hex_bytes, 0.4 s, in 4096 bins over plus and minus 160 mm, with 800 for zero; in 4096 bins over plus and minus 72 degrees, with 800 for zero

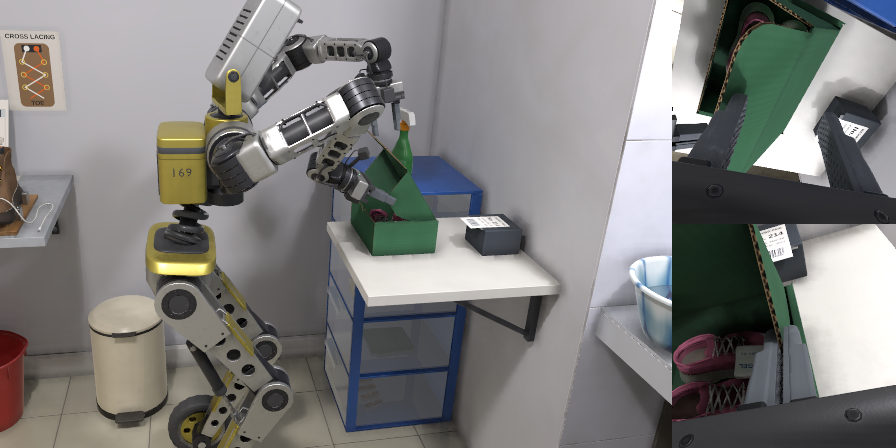R 168 568 1607, 88 43 18, 20 2 -98, 2. L 158 418 1763, 20 98 -1, 90 -18 40, 56. Base. Camera 722, 2 37 93, 100 -5 0

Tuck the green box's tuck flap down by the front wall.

800800800800800800FF479471EA2685785590E7CE800800800
